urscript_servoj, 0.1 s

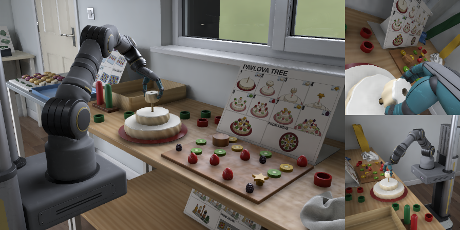R joints -29 40 12 66 -42 89 116, 511 204 156, 0 0 -100, 34 -94 0, 50, tips 12 8 105, 18 69 105, 3 71 105. Torso joints 468. Base. Camera -300 -832 515, 63 71 -32, 75 -67 -1
servoj([-0.5101, 0.7056, 0.2078, 1.1557, -0.7355, 1.5525, 2.0190])
rq_move(98)
set_thumb([0.012, 0.008, 0.105])
set_index([0.018, 0.069, 0.105])
set_middle([0.003, 0.071, 0.105])
set_torso([0.468])
set_base([0.000, 0.000, 0.0000])

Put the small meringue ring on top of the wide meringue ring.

servoj([-0.5095, 0.7096, 0.2072, 1.1643, -0.7361, 1.5417, 2.0259])
rq_move(144)
set_thumb([0.012, 0.016, 0.104])
set_index([0.017, 0.065, 0.105])
set_middle([0.003, 0.068, 0.105])
set_base([0.000, 0.000, -0.0004])
